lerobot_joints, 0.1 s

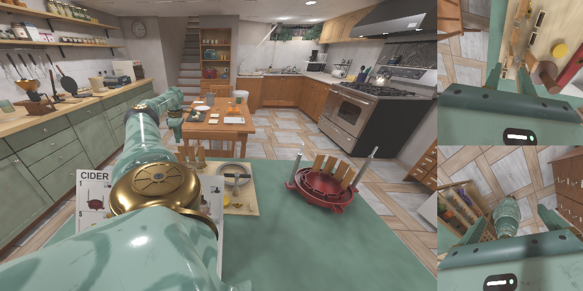R joints 151 93 -120 131 -129 142 -159, 298 -395 270, 0 1 -100, -57 -82 -1, 110. L joints 89 104 -86 41 128 -109 -50, 122 821 170, 0 0 -100, -37 -93 0, 36. Torso joints 343. Base. Head 72 31. Camera 92 86 552, 27 81 -51, 95 -31 0
{"right_j1.pos": 151.1, "right_j2.pos": 92.8, "right_j3.pos": -119.5, "right_j4.pos": 130.9, "right_j5.pos": -129.3, "right_j6.pos": 141.6, "right_j7.pos": -158.7, "right_grip.pos": 100, "left_j1.pos": 88.9, "left_j2.pos": 103.6, "left_j3.pos": -85.8, "left_j4.pos": 40.8, "left_j5.pos": 128.3, "left_j6.pos": -108.6, "left_j7.pos": -49.6, "left_grip.pos": 33, "t1.pos": 342.6, "forward.pos": 0.0, "left.pos": 0.0, "turn_left.pos": 0.0, "pan.pos": 71.7, "tilt.pos": 31.0}

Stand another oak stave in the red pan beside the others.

{"right_j1.pos": 151.1, "right_j2.pos": 92.7, "right_j3.pos": -119.6, "right_j4.pos": 130.9, "right_j5.pos": -129.2, "right_j6.pos": 141.6, "right_j7.pos": -158.6, "right_grip.pos": 100, "left_j1.pos": 90.0, "left_j2.pos": 102.8, "left_j3.pos": -93.2, "left_j4.pos": 39.7, "left_j5.pos": 130.3, "left_j6.pos": -102.7, "left_j7.pos": -53.1, "left_grip.pos": 33, "t1.pos": 342.5, "forward.pos": -0.1, "left.pos": 0.0, "turn_left.pos": 0.0, "pan.pos": 71.7, "tilt.pos": 31.0}
